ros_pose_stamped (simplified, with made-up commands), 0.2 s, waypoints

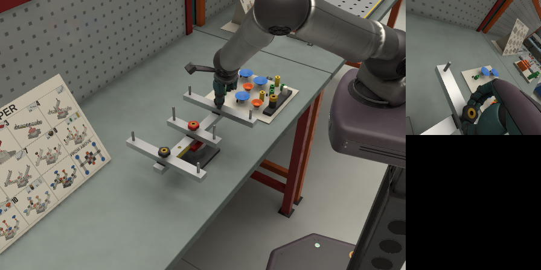R 494 -77 125, -1 1 -100, 33 -94 -1, 26, tips 17 23 124, 23 66 125, 6 64 125, -11 43 56, -22 42 51. Base. Camera 165 952 909, 27 -71 -65, -94 -35 0
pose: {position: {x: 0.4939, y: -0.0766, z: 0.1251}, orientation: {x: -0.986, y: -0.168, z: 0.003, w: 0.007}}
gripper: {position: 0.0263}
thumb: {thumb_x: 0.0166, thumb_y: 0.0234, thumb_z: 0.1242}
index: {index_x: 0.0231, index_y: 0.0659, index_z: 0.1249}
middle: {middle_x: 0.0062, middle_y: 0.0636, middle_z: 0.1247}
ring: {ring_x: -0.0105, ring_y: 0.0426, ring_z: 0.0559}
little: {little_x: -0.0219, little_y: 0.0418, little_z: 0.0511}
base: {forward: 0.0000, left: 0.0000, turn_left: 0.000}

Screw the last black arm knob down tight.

pose: {position: {x: 0.4946, y: -0.0728, z: 0.1256}, orientation: {x: -0.984, y: 0.179, z: -0.001, w: 0.003}}
gripper: {position: 0.0115}
thumb: {thumb_x: 0.0179, thumb_y: 0.0458, thumb_z: 0.1181}
index: {index_x: 0.0221, index_y: 0.0588, index_z: 0.1230}
middle: {middle_x: 0.0059, middle_y: 0.0562, middle_z: 0.1219}
ring: {ring_x: -0.0107, ring_y: 0.0429, ring_z: 0.0556}
little: {little_x: -0.0212, little_y: 0.0409, little_z: 0.0519}
base: {forward: -0.0002, left: -0.0001, turn_left: 0.000}
